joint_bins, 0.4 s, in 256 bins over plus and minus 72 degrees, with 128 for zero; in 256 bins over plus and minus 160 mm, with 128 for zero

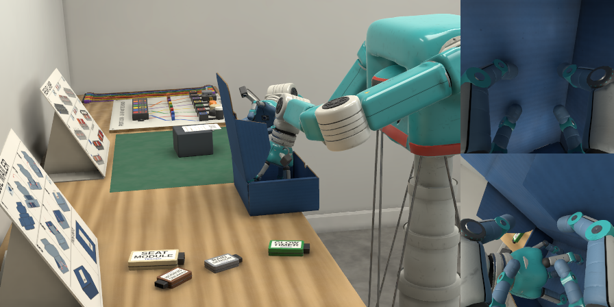R joints 26 21 -28 117 -133 47 -6, 469 -4 963, 50 83 -23, -16 -17 -97, 64, tips 0 -39 123, 37 0 123, 0 39 123, -38 0 123. L joints 69 29 -75 103 -129 86 134, 455 63 824, 35 1 -94, 65 72 25, 58, tips 0 37 123, 36 0 123, 0 -35 123, -37 0 123. Torso joints 417. Base. Camera 713 1724 1372, -10 -96 -26, -99 12 -4

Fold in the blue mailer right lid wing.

131 128 129 123 131 126 126 134 128 128 128 130 128 128 128 128 128 128 128 128 128 128 128 128 128 128 128 133 128 128 128 129 128 128 128 127 128 128 128 128 128 128 128 128
